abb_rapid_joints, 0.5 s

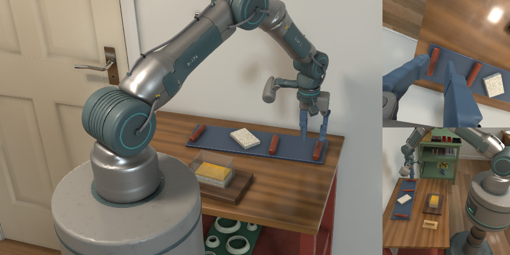R joints 41 63 77 1 42 -34, 520 -430 80, -1 2 -100, 14 99 2, 36. Torso joints 362. Camera -1108 -351 1165, 83 14 -54, 12 -99 -7
MoveAbsJ [41.4,62.6,76.7,0.6,41.7,-34.0], vmax, fine, tool0;
g_MoveTo 36.5;
Set_torso [361.8];

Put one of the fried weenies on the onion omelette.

MoveAbsJ [41.8,68.3,68.2,-0.4,43.4,-30.4], vmax, fine, tool0;
